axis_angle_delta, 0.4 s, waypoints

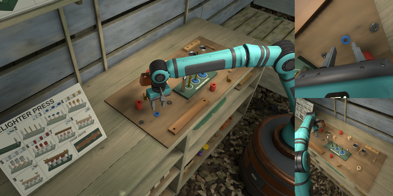R 833 436 72, -1 -1 -100, 64 76 -1, 45. Camera 513 1213 960, 31 -64 -70, -90 -44 0

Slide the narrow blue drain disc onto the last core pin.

position: 0.1 0.8 -4.8; rotation: 0.15 -0.49 0.86 0.8
